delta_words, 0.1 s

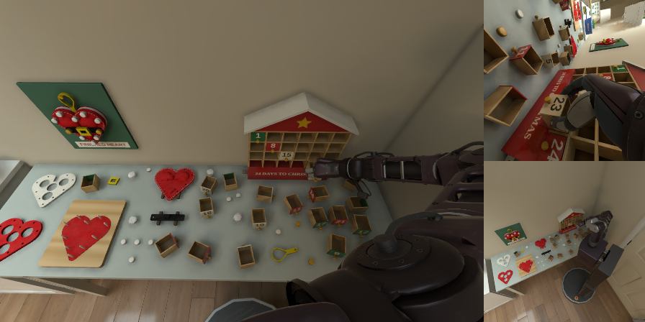R 260 622 437, 0 82 57, -100 -2 2, 41, tips 13 12 104, 20 66 106, 6 66 105, -9 36 47, -18 35 43. Base. Head -26 52. Camera 1522, 0 79 62, 100 0 0

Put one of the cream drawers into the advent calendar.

R up 1 away 5 tipaway 0 close 15t501520496i499491499m499491498r500500500l500500500 B500500500 E501500
